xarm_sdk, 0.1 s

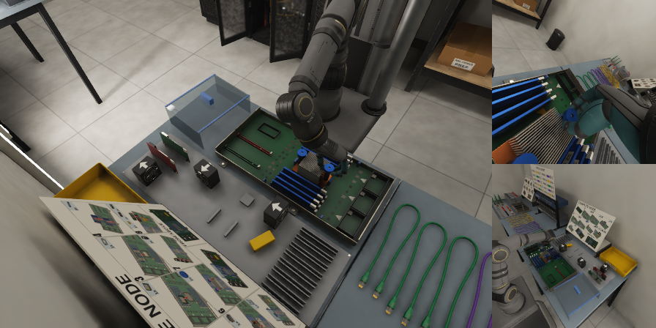R 387 192 73, 0 0 -100, -25 97 0, 17, tips 12 25 104, 17 55 105, 3 53 104. Base. Camera 822 309 684, -42 -40 -81, -63 77 -5
arm.set_servo_cartesian([386.7, 192.2, 73.5, 179.9, -0.1, -165.5])
arm.set_gripper_position(176)
arm.move_thumb(11.6, 24.6, 103.7)
arm.move_index(17.0, 54.5, 104.5)
arm.move_middle(3.3, 53.3, 103.6)
base.move(0.0, 0.0, 0.0)

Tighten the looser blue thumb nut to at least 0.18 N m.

arm.set_servo_cartesian([386.3, 193.6, 73.3, 179.8, 0.0, -165.5])
arm.set_gripper_position(8)
arm.move_thumb(19.4, 68.2, 76.2)
arm.move_index(16.7, 24.8, 89.2)
arm.move_middle(3.6, 40.3, 97.6)
base.move(-0.1, 0.0, 0.0)
